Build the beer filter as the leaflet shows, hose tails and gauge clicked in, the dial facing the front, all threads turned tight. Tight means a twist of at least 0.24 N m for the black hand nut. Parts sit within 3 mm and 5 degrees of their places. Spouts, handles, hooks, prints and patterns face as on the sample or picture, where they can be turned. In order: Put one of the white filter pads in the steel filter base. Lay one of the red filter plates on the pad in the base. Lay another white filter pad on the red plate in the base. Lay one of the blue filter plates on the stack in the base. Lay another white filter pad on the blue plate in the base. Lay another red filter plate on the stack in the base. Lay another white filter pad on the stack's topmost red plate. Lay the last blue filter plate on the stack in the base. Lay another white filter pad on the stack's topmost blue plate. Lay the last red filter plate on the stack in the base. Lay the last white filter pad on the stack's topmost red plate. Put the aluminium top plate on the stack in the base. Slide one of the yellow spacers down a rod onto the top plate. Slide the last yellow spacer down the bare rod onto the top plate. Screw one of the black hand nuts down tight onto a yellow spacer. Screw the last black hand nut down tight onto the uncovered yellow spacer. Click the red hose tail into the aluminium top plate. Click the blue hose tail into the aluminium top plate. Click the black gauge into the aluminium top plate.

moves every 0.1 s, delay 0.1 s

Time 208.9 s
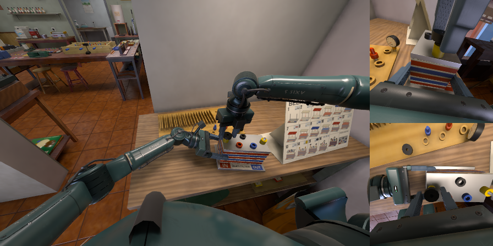C542 R547594332500600501596500528045e615533300 L550613331596528493493500400088e443587284

R500500500500442500500e500499500
R500500500500442500500
R500499500500442500500
R500500500500442500500
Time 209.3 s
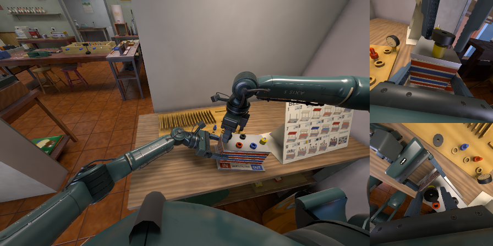C542 R547594332500600501545499589045e615533300 L550613331596528493493500400088e443587284

R500500500500443500500e501499499
R500500499500442500500
R499500499500442500500
R500500500500442500500
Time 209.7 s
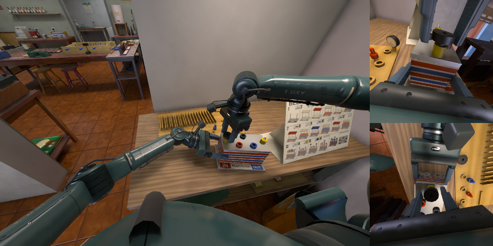C542 R547594332500600501464499593045e615533300 L550612331596528493493500400088e443587285

R500500500500442500500e500499500
R500500500500443500500
R499500500500443500500
R500500500499442499500
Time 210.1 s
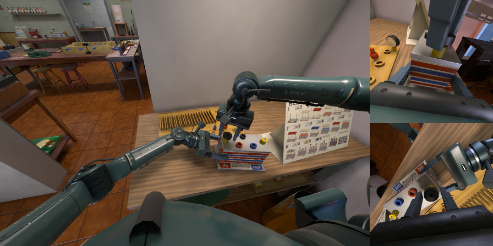C542 R547594332500600501407499537045e615534300 L550613331596528493493500400088e443587284

R500500500500442499500
R500500500500443500500e500500500
R501500499500444500500
R500499500500449500500
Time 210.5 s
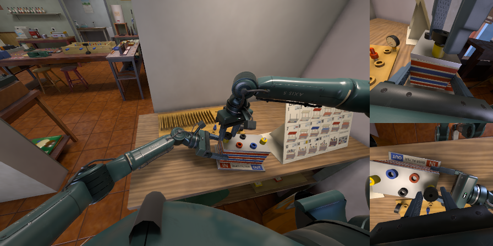C542 R547594332500600501410501456045e615535300 L550613331596528493493500400088e443587284

R500500500500467500500
R500500500
R500500500500498500500
R500500500500500500481
